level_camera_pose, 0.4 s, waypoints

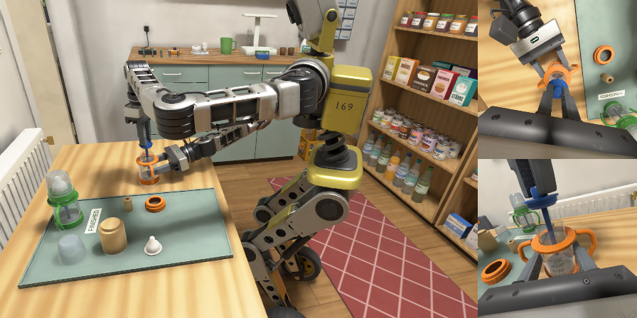R -270 507 818, -87 18 -47, -47 0 88, 56. L -271 404 819, 0 100 -1, -21 0 -98, 17. Base. Camera 1279, 3 49 87, 100 -6 0
R432627455413518453453500588056 L432601455500600499479500402017 B500500500

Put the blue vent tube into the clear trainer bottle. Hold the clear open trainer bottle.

R432627455413518453453500588042 L432607455500600500479500402000
